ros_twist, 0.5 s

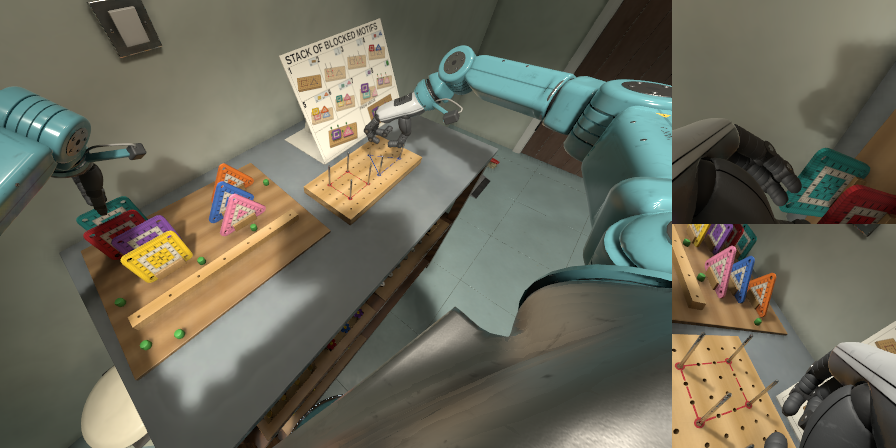R 556 -452 121, 8 9 -99, 71 69 12, 9, tips 18 30 107, 18 64 107, 7 43 74. L 684 154 154, -5 26 -97, -98 -19 0, 23, tips 15 -28 124, 24 -65 125, 6 -65 125. Base. Head -33 52. Camera 151 -41 525, 51 -34 -79, -55 -83 0

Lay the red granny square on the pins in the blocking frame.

right_twist: {linear: {x: 0.000, y: 0.000, z: 0.000}, angular: {x: 0.00, y: 0.00, z: 0.00}}
right_gripper: {position: 0.009}
right_thumb: {thumb_x: 0.000, thumb_y: 0.000, thumb_z: 0.000}
right_index: {index_x: 0.000, index_y: 0.000, index_z: 0.000}
right_middle: {middle_x: 0.000, middle_y: 0.000, middle_z: 0.000}
left_twist: {linear: {x: 0.000, y: 0.001, z: -0.020}, angular: {x: 0.00, y: 0.00, z: 0.00}}
left_gripper: {position: 0.023}
left_thumb: {thumb_x: 0.000, thumb_y: 0.000, thumb_z: 0.000}
left_index: {index_x: 0.000, index_y: 0.000, index_z: 0.000}
left_middle: {middle_x: 0.000, middle_y: 0.000, middle_z: 0.000}
cmd_vel: {linear: {x: 0.000, y: 0.000}, angular: {z: 0.000}}
head: {pan: 0.00, tilt: 0.00}
